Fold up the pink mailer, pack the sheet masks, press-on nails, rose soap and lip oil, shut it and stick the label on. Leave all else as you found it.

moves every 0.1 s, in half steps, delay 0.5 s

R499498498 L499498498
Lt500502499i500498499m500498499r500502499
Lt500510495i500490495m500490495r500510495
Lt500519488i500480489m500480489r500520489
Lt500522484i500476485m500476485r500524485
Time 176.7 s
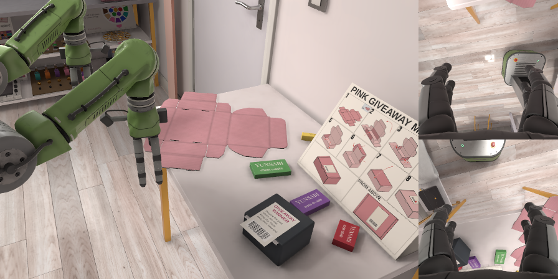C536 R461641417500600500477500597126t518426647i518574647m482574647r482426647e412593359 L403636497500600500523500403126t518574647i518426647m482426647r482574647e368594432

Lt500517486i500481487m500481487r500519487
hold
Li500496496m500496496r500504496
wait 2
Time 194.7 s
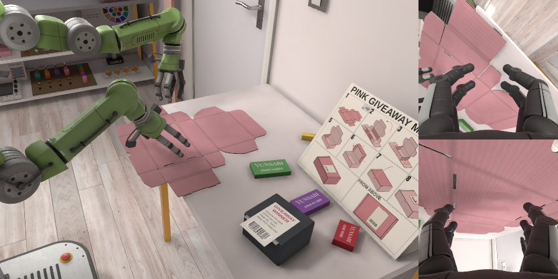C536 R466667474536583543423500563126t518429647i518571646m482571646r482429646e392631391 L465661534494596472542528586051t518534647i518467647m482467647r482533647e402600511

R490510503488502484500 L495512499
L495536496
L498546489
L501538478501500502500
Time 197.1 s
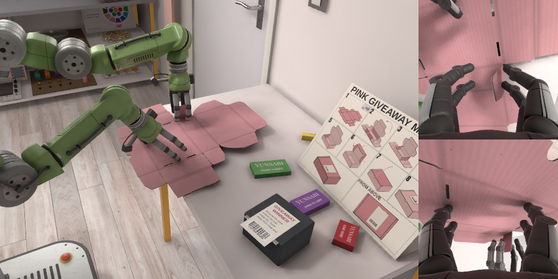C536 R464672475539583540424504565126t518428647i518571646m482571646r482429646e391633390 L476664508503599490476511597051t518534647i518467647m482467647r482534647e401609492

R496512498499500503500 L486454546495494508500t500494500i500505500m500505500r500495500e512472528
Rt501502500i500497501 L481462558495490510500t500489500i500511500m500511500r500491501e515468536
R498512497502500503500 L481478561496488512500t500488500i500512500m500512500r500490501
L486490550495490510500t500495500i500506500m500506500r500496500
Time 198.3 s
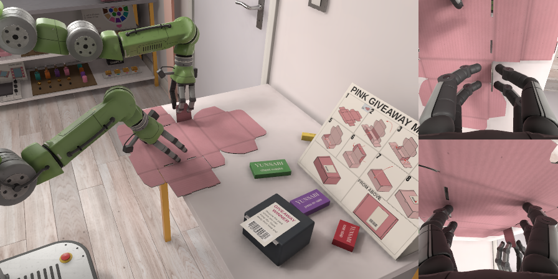C536 R464672474536583543424499565125t518429646i518570647m482571646r482429646e391632390 L476663517494598483458513590022t518519646i518481646m482481646r482518646e408599500

hold
Rt503503501
Rt504503501
hold
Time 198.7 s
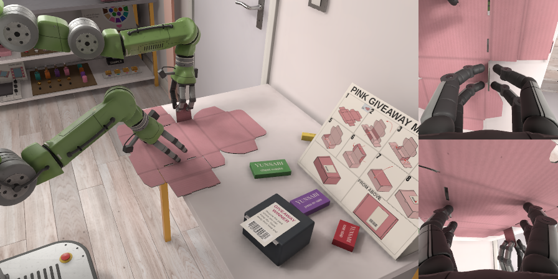C536 R464672474536583543425498566126t517429646i518571647m482571646r482429646e391632390 L476664519492598484456511589016t518516646i518485645m482485645r482515646e409597500

R498516497
L501500497
Rt503503501
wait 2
Lt500495500i500505500m500505500r500495500
hold
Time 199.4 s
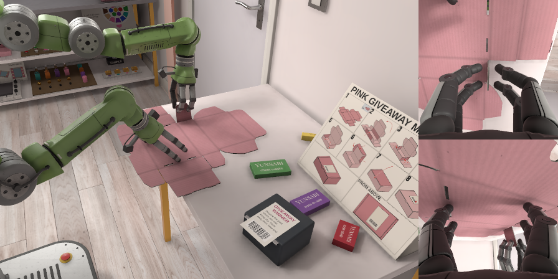C536 R464671475536582543425499566126t518429647i518571647m482571646r482429646e391632390 L476664520492598484456511589022t518519646i518481647m482481647r482519647e409596501

Lt500495500i500505500m500505500r500495500
Lt500495500i500505500m500505500r500495500
Lt500495500i500505500m500505500r500495500
Lt500495500i500506500m500506500r500495500
Lt500495500i500506500m500506500r500495500
Lt500495500i500506500m500506500r500495500
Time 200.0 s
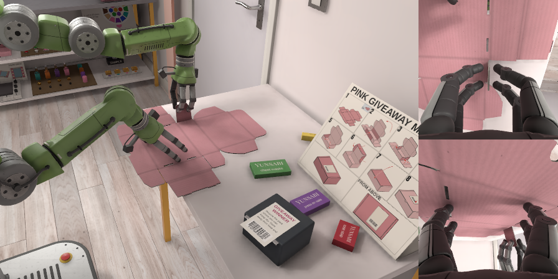C536 R464671474536582543425499566126t518429647i518571647m482571646r482429646e391632390 L476664520492598484456511589015t518515646i518485647m482485647r482516647e410596501

R498508497505496509500t501506500i500494500m500494500r500506500 L498498497506500491500t500496498i500507497m500507497r500494497
R498496497502488508500t500511500i500489500m500488500r500512500 L489496490515500479500t500486492i500521488m500521488r500480489
R503482493500482507500t500512500i500488500m500488500r500512500 L482496485522500470500t500477486i500532478m500533478r500468479e422598456
R513472487499478505500t500510500i500489500m500488500r500512500 L478494483522500468500t500475484i500535475m500535475r500465476e416592455
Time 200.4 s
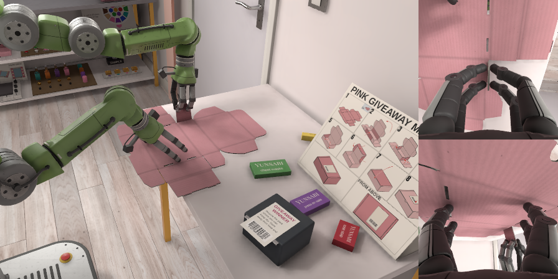C536 R464671474536582543425499566126t518429647i518571647m482571646r482429646e391632390 L476664520492598484456511589003t518509646i518490647m482490647r482510647e409596501

R524472481498476504500t500506500i500489500m500488500r500512500 L476496484521500466500i500534476e417578457
R534480475495476503500t500505500i500488500m500488500r500512500 L476498484523498465500t500476485e416570458
R541486471494476501500t500506500i500489500m500488500r500512500e522492513 L477502486523498465500e415566460
R541488471494474501500t500507500i500488500m500488500r500512500 L479504485521498466500
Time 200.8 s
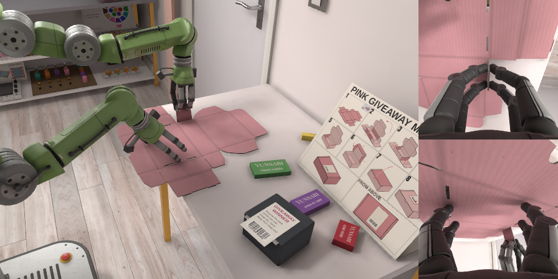C536 R464671474533583544422498563116t519433646i518565647m482564647r482436647e392631390 L476663519499599490457509590000t518507646i518493647m482493647r482507646e404604497

R542486472495474503500t500509500i500488500m500488500r500512500 L477506486523496465500
R542488472494476501500t500509500i500488500m500488500r500512500 L477508486522496463500
R541488471493476500500t500509500i500488500m500488500r500512500 L477510486522498463500
R541488471493476500500t500509500i500488500m500488500r500512500 L480512486522496463500
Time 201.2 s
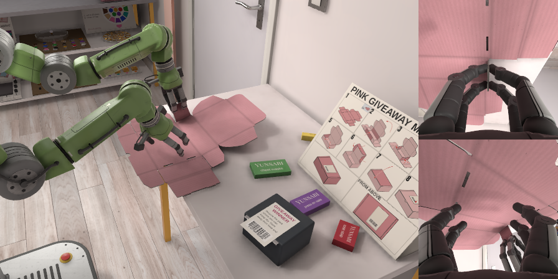C536 R469666470523585547413497548090t519445647i518550647m482549646r482451646e396630393 L472662516524597506458505590000t518506645i518494646m482494646r482506646e386622488

R541488471494476501500t500512500i500488500m500489500r500511500 L480514486524496462500
R541488471494476501500t500512500i500494500m500495500r500505500 L481516488524496462500
R542488472493476500500t500512500i500495500m500496500r500504500 L481518488522496463500
R542488472493476500500t500509500i500499500m500499500r500501500 L482518490521496461500
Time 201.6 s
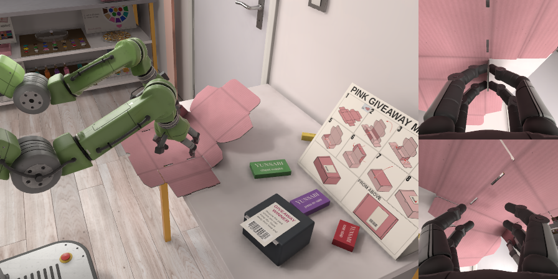C536 R478664464513587547405497531065t519455647i518536647m482535647r482465647e405628396 L468663514547586522456501590000t518506645i518494646m482494646r482506646e368633481

R542490477494474501500t500506499i500487497m500488497r500512497e561482512 L485516490516498469500e458504493
R543490483492472502500t500502500i500499500m500499500r500501500
R545492494491472501500t500504499i500496499m500497499r500503499
R545496505493472500500t500502500i500504501m500504501r500496501
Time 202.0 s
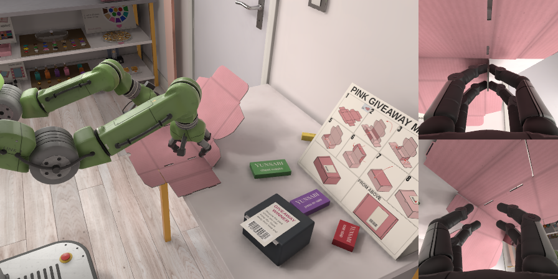C536 R487661458503589545401497513038t519469647i518523647m482522647r482478647e416623399 L464664512566566536454498589000t518506645i518494646m482494646r482506646e349639475

R542500519493472500500
R537502529493474500500
R526502527495480499500
R510500513i500501500
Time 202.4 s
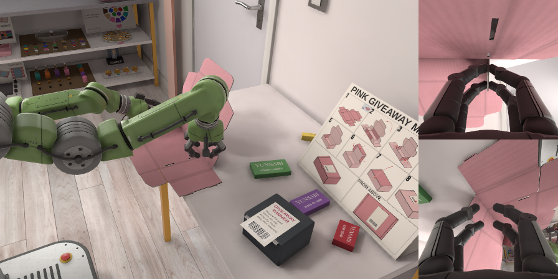C536 R496659453494591540400496493022t519478646i518516646m482516645r482484645e429618401 L462666510577548543452498588000t518506645i518494646m482494646r482506646e338640473

R501498502
R497498499 L499502498
hold
hold
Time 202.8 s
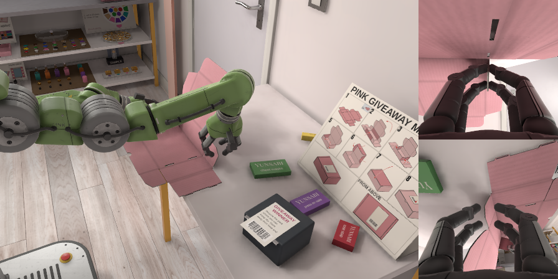C536 R505660456485593533404494472023t519480646i518519646m482519646r482481646e443607407 L462666510577547543452498588000t518506645i518494646m482494646r482506646e338640473

R488520503499500503500
R478538506497500507500t500502500i500497500m500498500r500502500 Lt500477486i500534477m500535475
R475544508497498507500t500504500i500495500m500496500r500504500
R476538507496502505500t500504500
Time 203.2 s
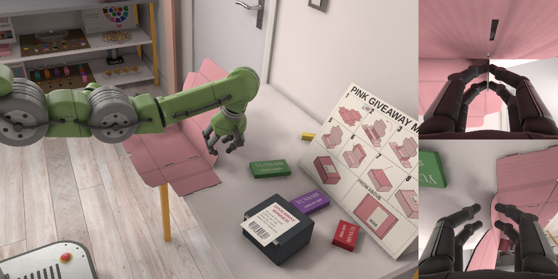C536 R507660457484594531405494468024t519480646i518520647m482520646r482481646e445605409 L462666510577547543452498588000t518506645i518494646m482494646r482506646e338640473

R473528502490520503500t500504500i500497500m500496500r500504500
R472512500482536501500i500495499m500496499r500504499
R471502499476550503500t500508497i500486495m500487495r500513495
R471496499473560502500t500514494i500479490m500480491r500520491
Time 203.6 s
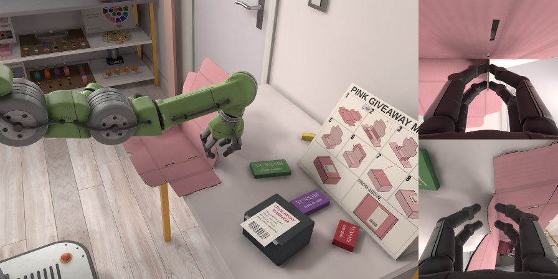C536 R505664458482594530406492468023t519480646i518519647m482519646r482481646e445606410 L462666510577547543452498588000t518506645i518494646m482494646r482506646e338640473

R472494503473562502500t500511495i500485493m500485493r500515493
R474494507476562503500t500496502i500510504m500507503r500492504
R476494510479564504500t500495503i500513505m500508504r500490504
R475494513480566503500t500495503i500514505m500509504r500490504
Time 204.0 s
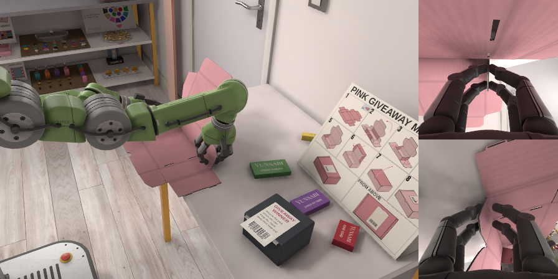C536 R499670459483595525402487482013t519485646i518514646m482514646r482486646e440610410 L462666510577547543452498588000t518506645i518494646m482494646r482506646e337640473

R479494515482566501500i500505501m500503501r500496501
R480494517484566500500i500499500m500499500r500501500
R482496520485566498500i500497499
R483498522486566497500t500502499
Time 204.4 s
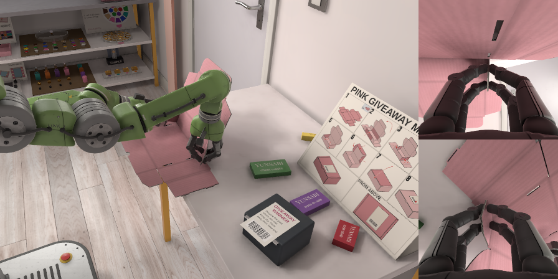C536 R494669459490599513406487530000t519489645i518505643m482509644r482492644e434614413 L462666510577547543452498588000t518506645i518494646m482494646r482506646e338640473

R488498523487566494500t500503499
R490500522489566493500t500504499i500497500m500496500r500503500
R491500524489566490500i500495500m500494500r500506500 Lm500536474r500467477
R493502523489562490500i500495500m500494500
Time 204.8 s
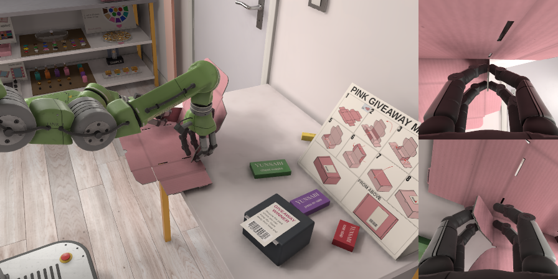C536 R490669462493600504432493573018t519483648i518516647m482516647r482484647e431615416 L462666510577547543452498588000t518506645i518494646m482494646r482506646e338640473

R495500515494538494500i500495500m500494500r500506500
R498498504499514498500i500495500m500495500r500506500
Ri500495500m500499499r500501499
Rt500510496i500489495m500487493r500513494
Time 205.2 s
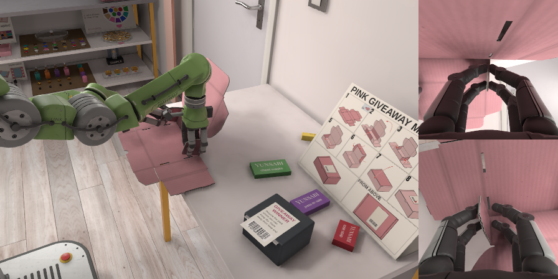C536 R487669467497600496476503597014t519484648i518514647m482513647r482486647e430615421 L462666510577547543452498588000t518506645i518494646m482494646r482506646e338640473

Rt500518492i500480488m500476486r500523487
Rt500521489i500477484m500470481r500529482
R500498500t500521489i500475483m500467479r500531480
Rr500530481
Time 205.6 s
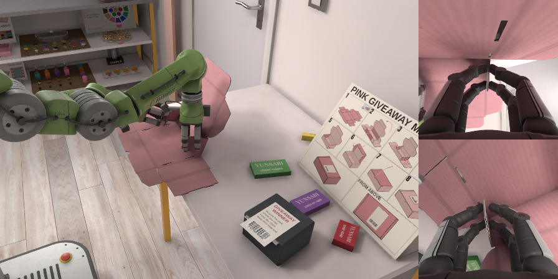C536 R486669470500600491506509599006t519486647i518508647m482508648r482491648e429614424 L462666510577547543452498588000t518506645i518494646m482494646r482506646e338640473

Rm500469480
Lt500482490i500526484m500529481r500474484
Lt500494497i500510496m500511495r500490496
Lt500501500i500499500m500499500r500501500
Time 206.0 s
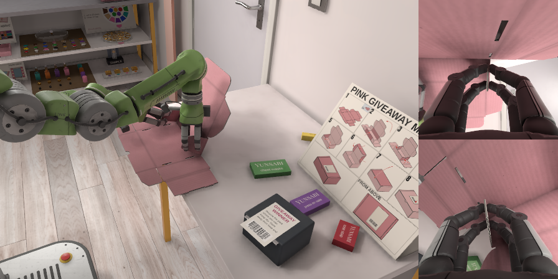C536 R486669470500600491506509599000t519490646i518503645m482507646r482493646e429614424 L462666510577547543452498588000t518506645i518494646m482494646r482506646e338640473

Lt500501500m500499500r500501500
Lt500501500i500499500m500499500r500501500
Rt500519490m500468479 Lt500502500i500499500m500499500r500502500
Lt500506500i500494500m500493500r500506500
Lt500514500i500488500m500487499r500512500
Rt500517492i500478487m500471482r500527484 Lt500516500i500484500m500484499r500516500
